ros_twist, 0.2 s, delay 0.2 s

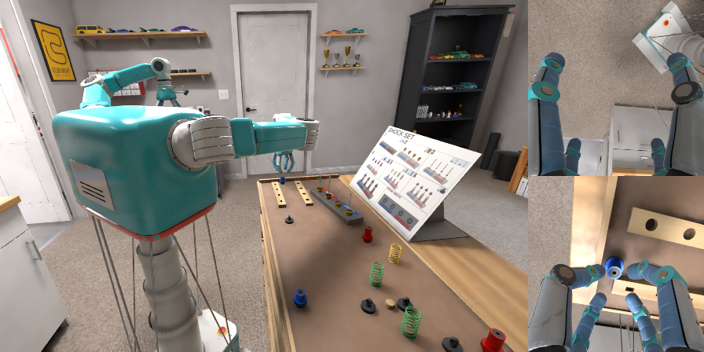R 559 -166 942, 0 0 -100, -99 -12 0, 36, tips 0 -24 123, 24 0 123, 0 25 123, -25 0 123. L 368 329 1179, -1 0 -100, 0 -100 0, 126, tips 0 73 123, 73 0 123, 0 -73 123, -73 0 123. Base. Camera -344 -677 1327, 77 52 -37, 55 -83 -4

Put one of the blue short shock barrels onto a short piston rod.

right_twist: {linear: {x: 0.000, y: 0.000, z: 0.000}, angular: {x: 0.00, y: 0.00, z: 0.00}}
right_gripper: {position: 0.036}
right_thumb: {thumb_x: 0.000, thumb_y: 0.000, thumb_z: 0.000}
right_index: {index_x: 0.000, index_y: 0.000, index_z: 0.000}
right_middle: {middle_x: 0.000, middle_y: 0.000, middle_z: 0.000}
right_ring: {ring_x: 0.000, ring_y: 0.000, ring_z: 0.000}
left_twist: {linear: {x: 0.000, y: 0.000, z: 0.000}, angular: {x: 0.00, y: 0.00, z: 0.00}}
left_gripper: {position: 0.126}
left_thumb: {thumb_x: 0.000, thumb_y: 0.000, thumb_z: 0.000}
left_index: {index_x: 0.000, index_y: 0.000, index_z: 0.000}
left_middle: {middle_x: 0.000, middle_y: 0.000, middle_z: 0.000}
left_ring: {ring_x: 0.000, ring_y: 0.000, ring_z: 0.000}
cmd_vel: {linear: {x: 0.000, y: 0.000}, angular: {z: 0.00}}
